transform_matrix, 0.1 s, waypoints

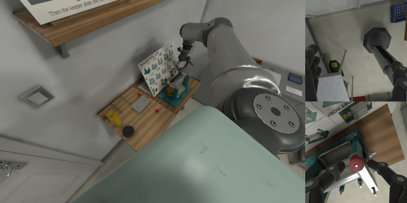R 559 -653 174, 0 0 -100, -16 -99 0, 39, tips 0 -29 145, 23 102 129, 0 28 147, -23 101 131. L 294 468 577, 0 -2 -100, 0 -100 2, 126, tips 0 76 145, 23 -74 147, 0 -74 147, -23 -74 147. Base. Head -36 56. Camera 112 -42 767, 45 -32 -83, -59 -81 0
right matrix: 0.986 -0.164 0.001 0.559 -0.164 -0.986 0.001 -0.653 0.001 -0.001 -1.000 0.174; gripper: 0.039; thumb: 0.000 -0.029 0.145; index: 0.023 0.102 0.129; middle: 0.000 0.028 0.147; ring: -0.023 0.101 0.131
left matrix: 1.000 0.003 -0.003 0.294 0.003 -1.000 -0.017 0.468 -0.003 0.017 -1.000 0.577; gripper: 0.126; thumb: 0.000 0.076 0.145; index: 0.023 -0.074 0.147; middle: 0.000 -0.074 0.147; ring: -0.023 -0.074 0.147
base: 0.000 0.000 0.000
head: -0.626 0.982

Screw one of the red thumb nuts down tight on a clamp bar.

right matrix: 0.984 -0.180 0.003 0.559 -0.180 -0.984 0.001 -0.654 0.002 -0.002 -1.000 0.174; gripper: 0.029; thumb: 0.000 -0.020 0.145; index: 0.023 0.103 0.128; middle: 0.000 0.020 0.147; ring: -0.023 0.103 0.129
left matrix: 1.000 0.004 0.006 0.294 0.004 -1.000 -0.024 0.468 0.006 0.024 -1.000 0.577
base: 0.000 0.000 -0.001
head: -0.623 0.981
